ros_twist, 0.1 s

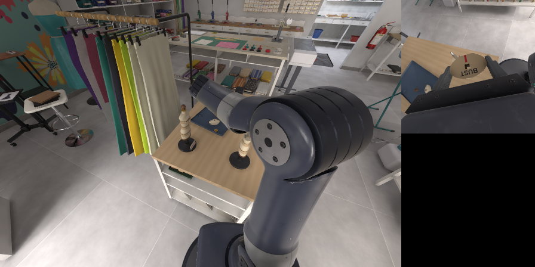R 480 45 1152, 16 -70 -70, -98 -22 0, 79. Base. Head 6 45. Camera 21 164 1534, 70 7 -71, 10 -100 0

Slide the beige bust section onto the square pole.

twist: {linear: {x: 0.000, y: 0.000, z: 0.000}, angular: {x: 0.00, y: 0.00, z: 0.00}}
gripper: {position: 0.069}
cmd_vel: {linear: {x: 0.062, y: 0.223}, angular: {z: -0.51}}
head: {pan: 0.00, tilt: 0.00}
